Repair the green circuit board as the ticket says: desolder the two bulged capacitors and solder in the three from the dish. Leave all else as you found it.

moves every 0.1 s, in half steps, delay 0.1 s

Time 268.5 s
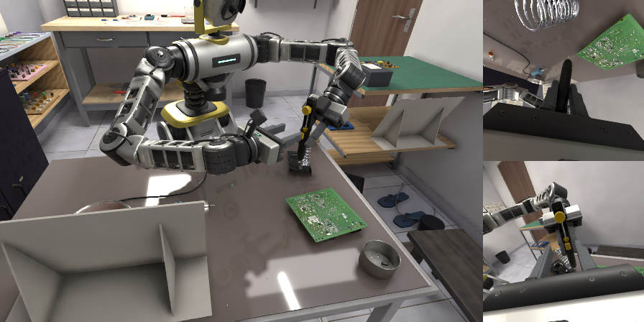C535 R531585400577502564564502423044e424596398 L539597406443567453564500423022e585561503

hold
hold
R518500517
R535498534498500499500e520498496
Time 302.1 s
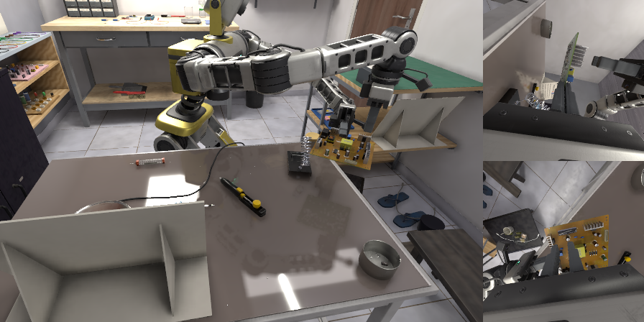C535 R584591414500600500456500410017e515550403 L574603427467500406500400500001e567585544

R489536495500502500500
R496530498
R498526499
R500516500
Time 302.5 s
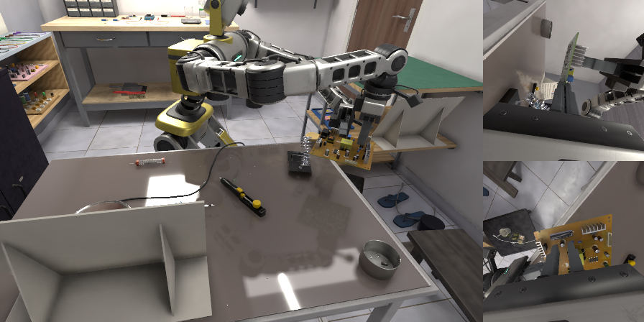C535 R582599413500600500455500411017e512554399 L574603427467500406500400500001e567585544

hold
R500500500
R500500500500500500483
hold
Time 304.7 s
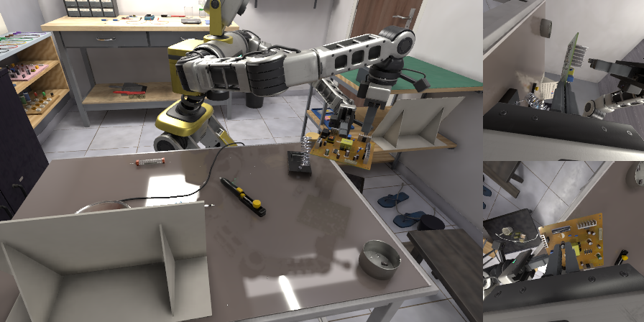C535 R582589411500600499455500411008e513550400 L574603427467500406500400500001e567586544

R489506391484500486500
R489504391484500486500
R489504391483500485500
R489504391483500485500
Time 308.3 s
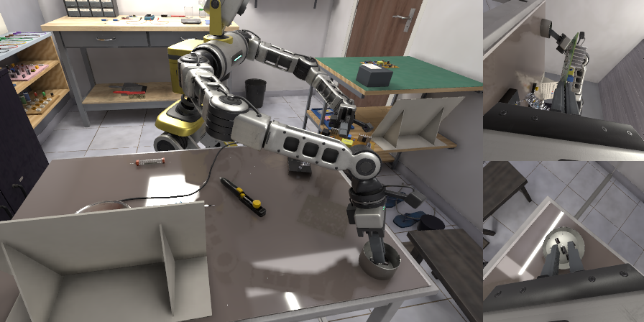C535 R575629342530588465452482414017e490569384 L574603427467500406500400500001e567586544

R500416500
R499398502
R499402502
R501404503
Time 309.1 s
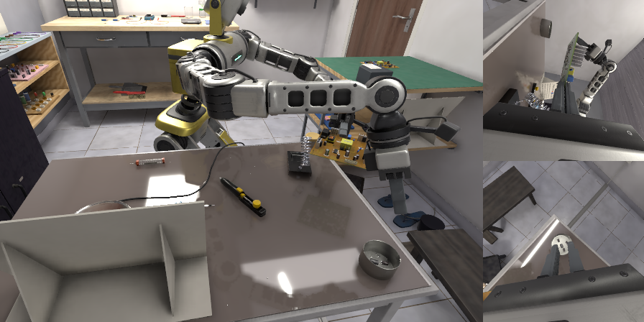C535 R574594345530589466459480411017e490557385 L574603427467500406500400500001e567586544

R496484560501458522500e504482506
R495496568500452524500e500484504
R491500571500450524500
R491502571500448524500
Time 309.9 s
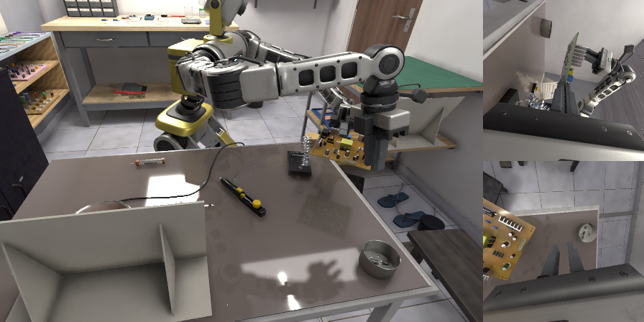C535 R572591375516597485536479409017e492553386 L574603427467500406500400500001e567586544

R493500572507448519500
R491500571508446517500
R490502573508446517500
R491502571508446517500
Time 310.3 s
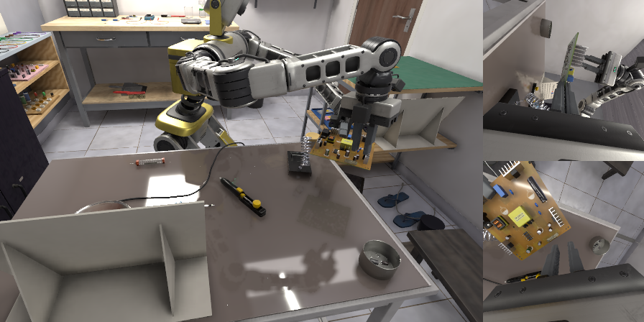C535 R570591389509599493568489428017e495552388 L574603427467500406500400500001e567586544

R493500567507450514500
R495500540505470509500
R499500513
hold
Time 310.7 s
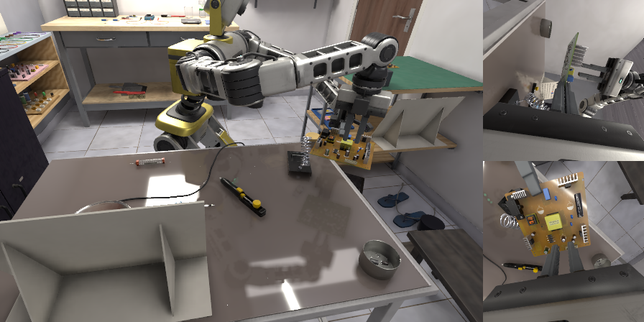C535 R569591402500600499589500455017e499552390 L574603427467500406500400500001e567586544

hold
R501518498502500501500
R501536498
R501536498
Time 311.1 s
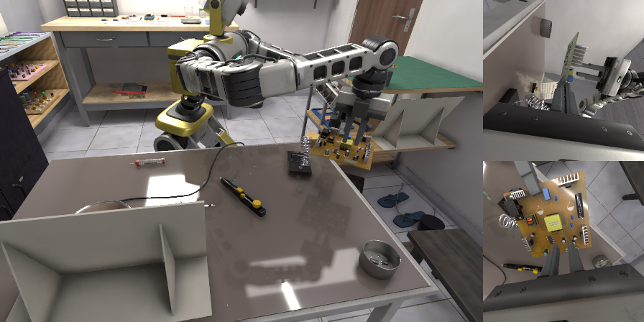C535 R569594402499600500589501455017e500552390 L574603427467500406500400500001e567586544

R500528500
R500522500
R500520500
R500512500
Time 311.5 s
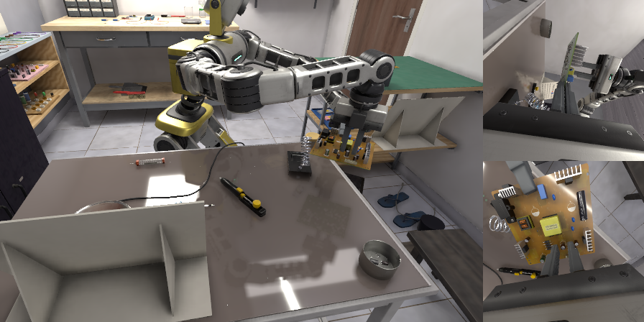C535 R569600401500600500589501455017e499555389 L574603427467500406500400500001e567586544

hold
hold
R500502500500500500483
hold
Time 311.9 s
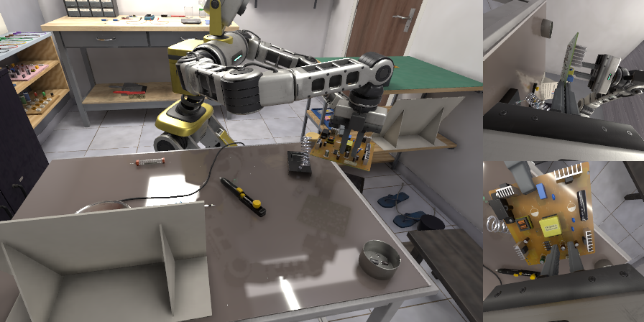C535 R569601401500600500589500455015e499556389 L574603427467501406500400499001e567585544

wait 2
R500498500
R500492500
R500488500
R500488500
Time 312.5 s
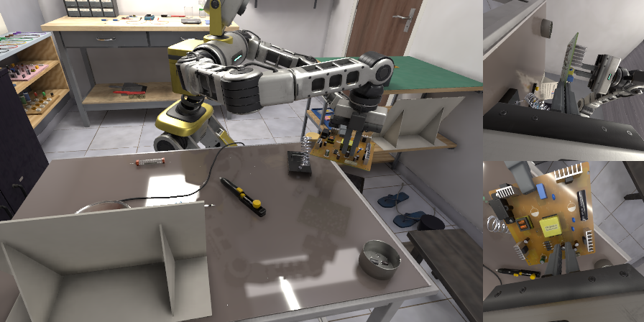C535 R569600401500600500589500455008e499556389 L574603427467500406500400500001e567585544

R500480500
R500470500e502480505
R500462500
R500460500
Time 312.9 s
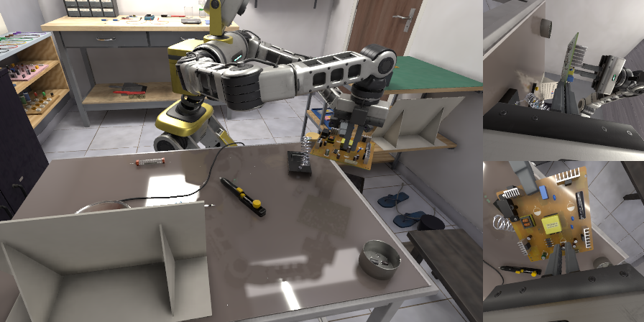C535 R569596401500600500589500455008e499553390 L574603427467500406500400500001e567586544

R499470502
hold
R500498500
hold
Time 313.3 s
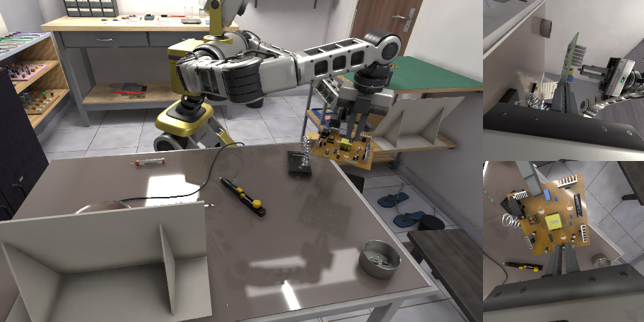C535 R569589402500600500589500455008e500551391 L574603427467500406500400500001e567586544

hold
R504502453493500492500
R511506406484500486500
R511506388482500483500
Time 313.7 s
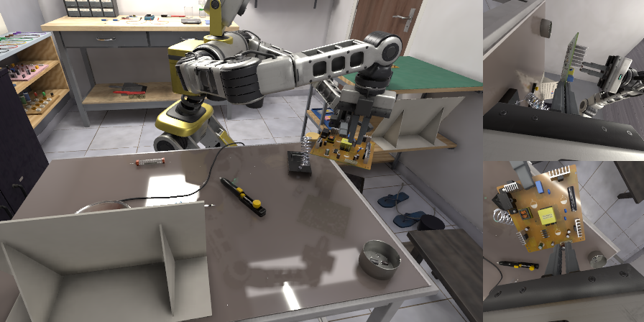C535 R570590394503600496589495455008e499551390 L574603427467500406500400500001e567586544

R512506391480500482500
R511504388478502481500
R512506389479500484500
R512506391479500484500
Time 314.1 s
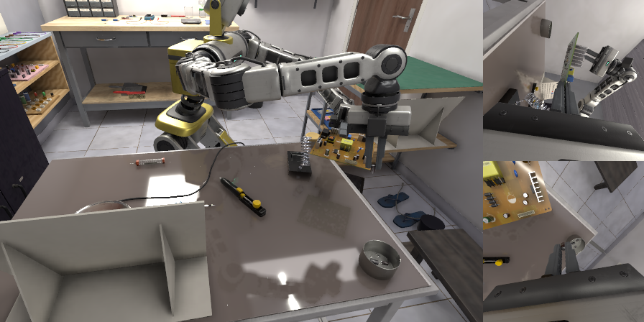C535 R572591370516597481587477457008e493553387 L574603427467500406500400500001e567586544

R511506392480500482500
R510514403482500483500
R509526420484500486500
R505548447489500490500
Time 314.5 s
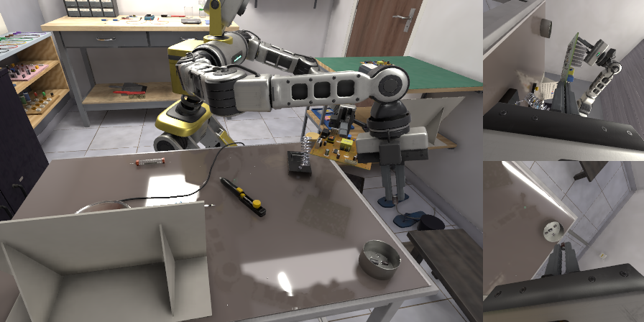C535 R574594348527591468584461461008e491556385 L574603427467500406500400500001e567586544

R502566472494500495500
R502580490e494526495
R501580498e497522496
R500550500
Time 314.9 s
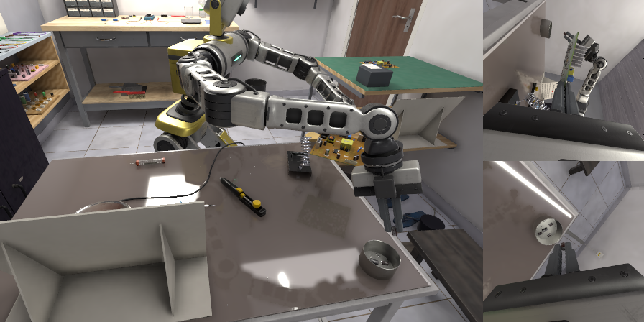C535 R575609342530589465582457463008e490561384 L574603427467500406500400500001e567586544

R499516502
R499500502
hold
R500504500
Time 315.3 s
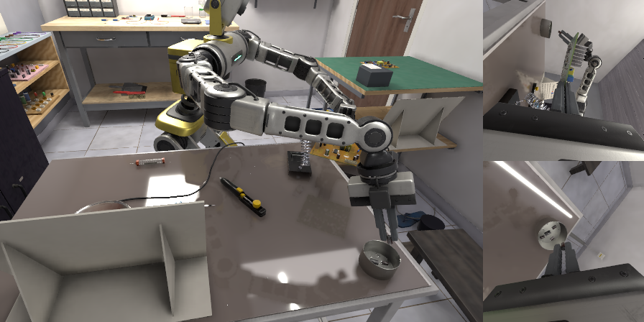C535 R574613342530588465582457463008e489563384 L574603427467500406500400500001e567586544

R502526501
R501548503
R500554500
R500550500
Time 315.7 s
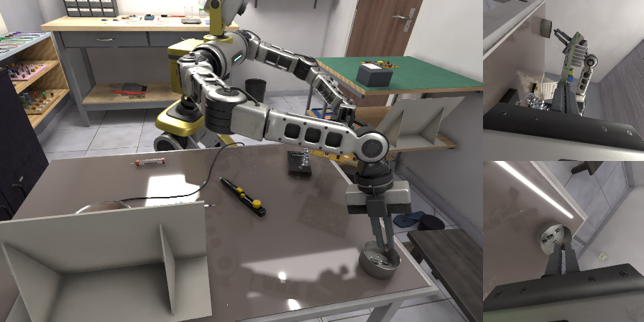C535 R575620342530589465582457463008e490565384 L574603427467500406500400500001e567586544

R500542500
R500534500500500500510
R500518500500500500509
R499506502
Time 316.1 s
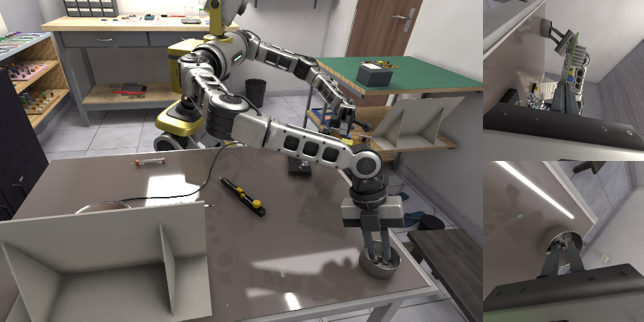C535 R575629342530589465582457463018e490569384 L574603427467500406500400500001e567586544

hold
hold
hold
hold
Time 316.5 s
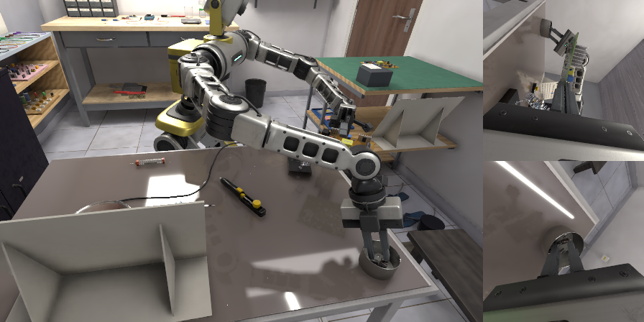C535 R575629342530589465582457463017e490569384 L574603427467500406500400500001e567586544

hold
hold
R500456500 L466490520500506500500
R500412500 L432480541500510500500
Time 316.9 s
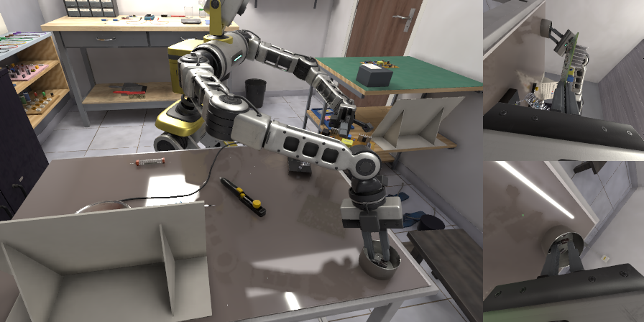C535 R575628342530589465582458463017e490569384 L573603427466500406500400500001e567586544

R500392500 L421474551498512499500
R500400500 L422476548498512499500
R498404504 L423478546498512499500
R496412509501500503500 L422476548498514499500e503484546
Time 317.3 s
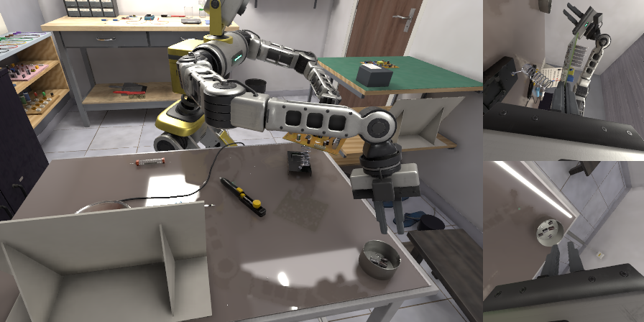C535 R575606342530589465582457463017e489562384 L556598438458500409500400500001e569584557

R488438525506502507500 L422476548500514500500e503480541
R480468543510506511500 L421476547499512502500e500484538
R466502563515508516500 L421478547497512501500e498488537
R456530579517508519503 L428480546498512499500e497490534
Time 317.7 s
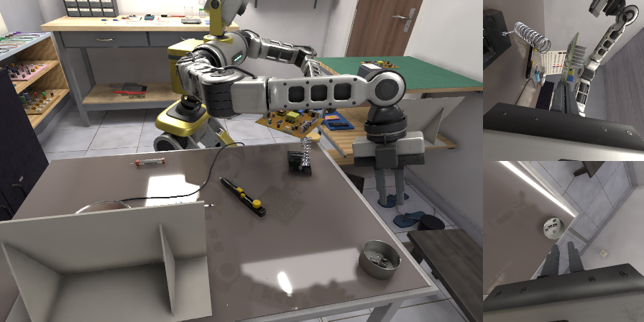C535 R571594350524592469584464458017e490556385 L539593449450500413500400500001e570580566

R451546590520510523500 L456486528500508500500e498496519
R451550594521510525500e488502497
R450552593522510524500
R451550590522510524500
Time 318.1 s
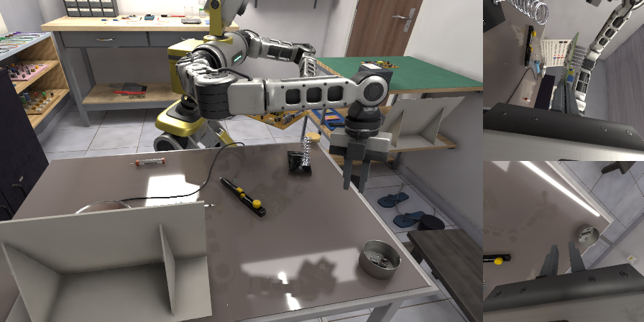C535 R561604370506598482585485449020e486557383 L531591454447500415499400500001e569579571

R465552565517508517500
R483554536509504509500
R492554516505502504500
R497548505
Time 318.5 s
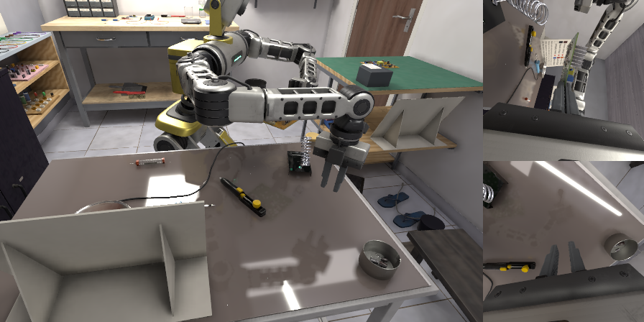C535 R555615382495600492583499444020e485560383 L531591454446500416499400500001e569579571

R499530502
hold
hold
hold
B500500498
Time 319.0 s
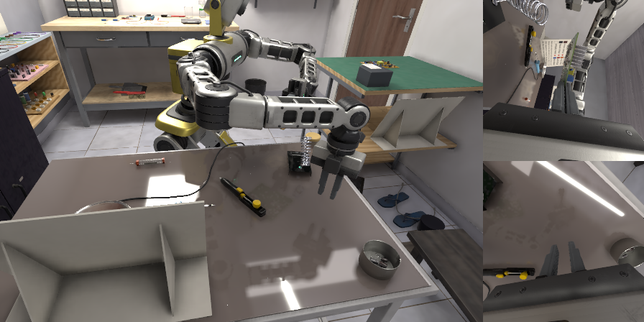C535 R554620382495600492583500444020e485562383 L531591454446500416499400500001e569579571

B500500491
B500500480
R499500497 L498500499 B500500470
B500500461
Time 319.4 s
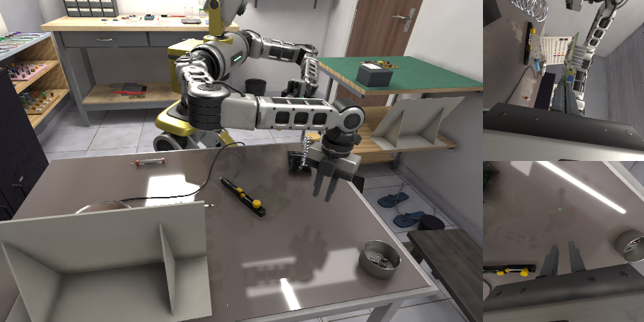C535 R549620379495600493580500440020e481562382 L529591451443500418499400500001e571579568

R498500499 B500500452
B500500444
R498500499 L498498499 B500500438
B500500433
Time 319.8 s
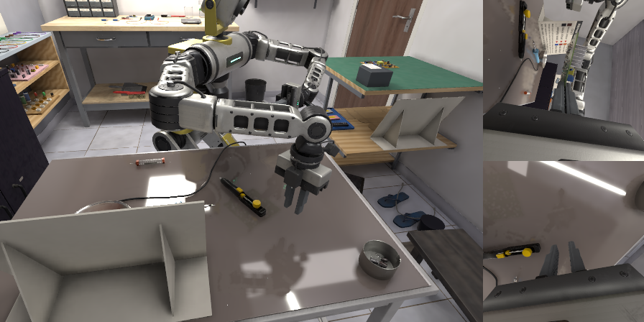C535 R531620369494600493572500430020e462562381 L520591444433500426499400500001e578579552

B500500428
B500500424
B500500422
B500500422
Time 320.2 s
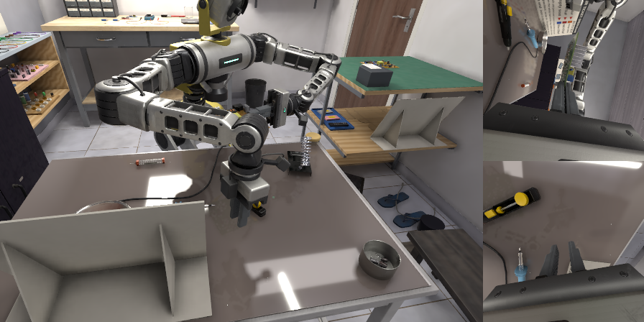C535 R493620358492600495552500415020e434563386 L502591433416500445500400500001e585579527

B500500422
B500500424
B500500428
B500500433
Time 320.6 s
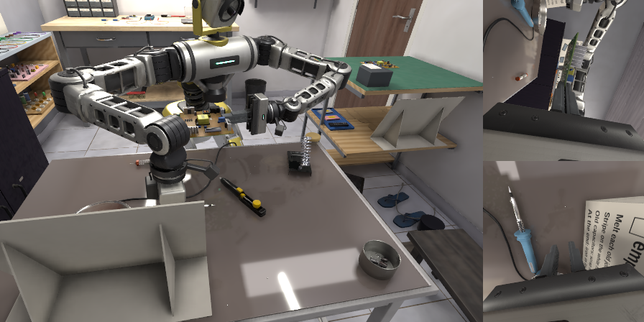C535 R456620356492600497531500405020e405563398 L483591427406500467500400500001e585579499

B500500439
B500500446
B500500454
B500500463
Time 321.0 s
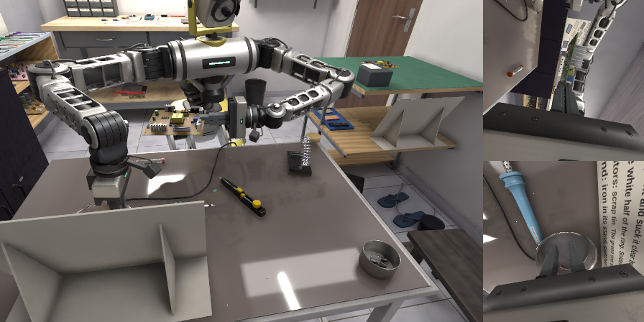C535 R429620361491600499513500401020e385563412 L467591425401500484500400500001e581579476

B500500472
R503500499 L503500499 B500500482
B500500492
R503500499
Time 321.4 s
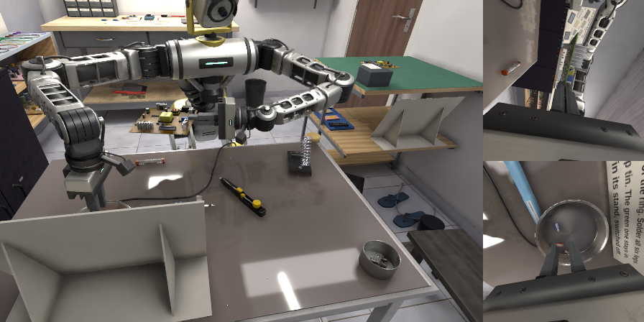C535 R418620364491600499505500400020e376563419 L461591426400500492500400501001e577579466

hold
hold
hold
R519512507500502500497
R537524511
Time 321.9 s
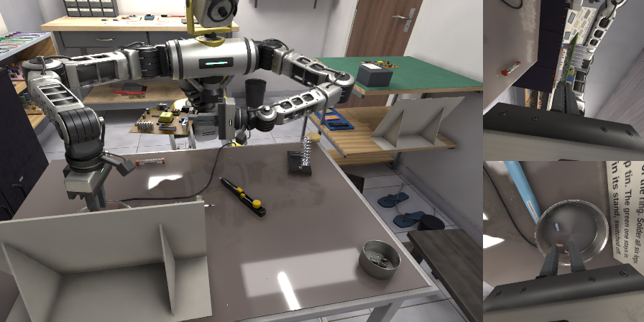C535 R418620364491600499505500400020e376563419 L461591426400500492500400501001e577579466

R533528509500502500500
R522526506
R510524502
R502522501
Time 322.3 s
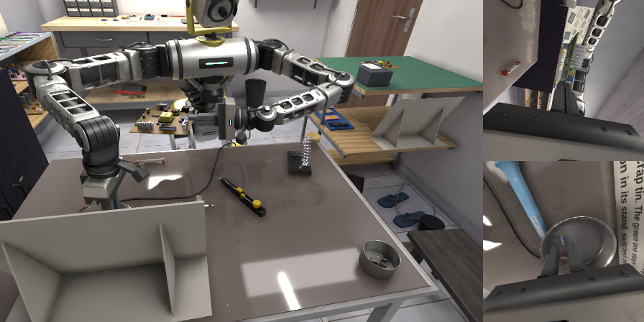C535 R424626366491600500504500400017e379564417 L461591426400500492500400501001e577579466

R500524500
R500522500
R500512500
hold
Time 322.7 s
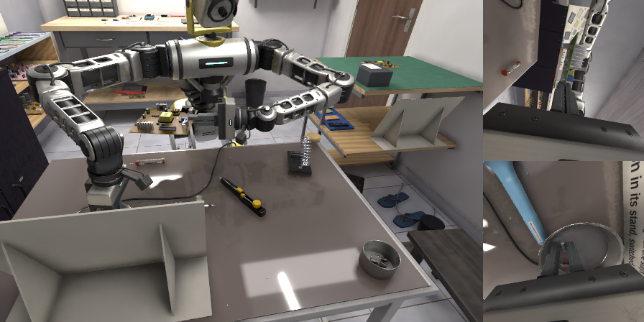C535 R425631366491600500504500400017e380566417 L461591426400500492500400501001e577579466

hold
R500500500501500498483
hold
hold
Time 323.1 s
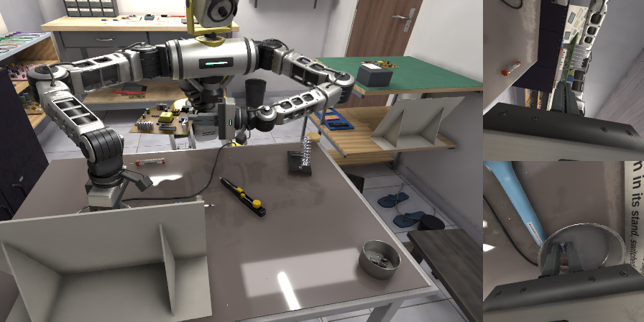C535 R425631366491600500504500400009e380566417 L461591426400500492500400501001e577579466

hold
hold
R496496498
R492494494
R490498493
